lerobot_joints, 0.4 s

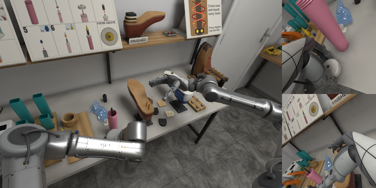R joints 31 80 -27 125 93 -21 70, 603 -222 265, 0 94 -34, 100 0 1, 103, tips 9 -9 133, 25 107 136, 6 112 135, -11 112 131. L joints 84 29 -95 120 57 -104 152, 544 18 22, 0 0 -100, -76 -65 0, 47, tips 13 -18 134, 26 -81 135, 7 -82 136, -11 -46 60. Torso joints 626. Base. Camera 176 118 713, 64 -37 -67, -44 -89 7
{"right_j1.pos": 30.9, "right_j2.pos": 80.3, "right_j3.pos": -26.9, "right_j4.pos": 125.5, "right_j5.pos": 93.5, "right_j6.pos": -21.3, "right_j7.pos": 69.9, "right_grip.pos": 99, "right_thumb_x.pos": 8.9, "right_thumb_y.pos": -9.2, "right_thumb_z.pos": 133.1, "right_index_x.pos": 24.6, "right_index_y.pos": 107.4, "right_index_z.pos": 136.3, "right_middle_x.pos": 6.2, "right_middle_y.pos": 112.0, "right_middle_z.pos": 135.3, "right_ring_x.pos": -11.2, "right_ring_y.pos": 112.2, "right_ring_z.pos": 131.3, "left_j1.pos": 83.6, "left_j2.pos": 28.8, "left_j3.pos": -95.4, "left_j4.pos": 120.3, "left_j5.pos": 57.5, "left_j6.pos": -103.7, "left_j7.pos": 151.7, "left_grip.pos": 45, "left_thumb_x.pos": 13.3, "left_thumb_y.pos": -18.3, "left_thumb_z.pos": 133.8, "left_index_x.pos": 26.0, "left_index_y.pos": -81.1, "left_index_z.pos": 135.5, "left_middle_x.pos": 7.0, "left_middle_y.pos": -82.1, "left_middle_z.pos": 135.5, "left_ring_x.pos": -10.9, "left_ring_y.pos": -46.2, "left_ring_z.pos": 60.0, "t1.pos": 626.3, "forward.pos": 0.0, "left.pos": 0.0, "turn_left.pos": 0.0}

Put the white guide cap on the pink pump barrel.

{"right_j1.pos": 41.9, "right_j2.pos": 76.2, "right_j3.pos": -30.4, "right_j4.pos": 124.8, "right_j5.pos": 91.8, "right_j6.pos": -31.0, "right_j7.pos": 67.3, "right_grip.pos": 73, "right_thumb_x.pos": 11.9, "right_thumb_y.pos": 7.8, "right_thumb_z.pos": 134.1, "right_index_x.pos": 24.5, "right_index_y.pos": 100.5, "right_index_z.pos": 135.6, "right_middle_x.pos": 6.1, "right_middle_y.pos": 95.0, "right_middle_z.pos": 135.2, "right_ring_x.pos": -11.2, "right_ring_y.pos": 95.7, "right_ring_z.pos": 131.3, "left_j1.pos": 92.2, "left_j2.pos": 33.8, "left_j3.pos": -93.2, "left_j4.pos": 126.6, "left_j5.pos": 67.0, "left_j6.pos": -102.6, "left_j7.pos": 151.4, "left_grip.pos": 31, "left_thumb_x.pos": 15.3, "left_thumb_y.pos": -44.2, "left_thumb_z.pos": 127.8, "left_index_x.pos": 24.4, "left_index_y.pos": -67.8, "left_index_z.pos": 133.1, "left_middle_x.pos": 6.7, "left_middle_y.pos": -68.7, "left_middle_z.pos": 132.1, "left_ring_x.pos": -10.8, "left_ring_y.pos": -45.4, "left_ring_z.pos": 60.6, "t1.pos": 620.6, "forward.pos": -0.1, "left.pos": 0.1, "turn_left.pos": 0.0}
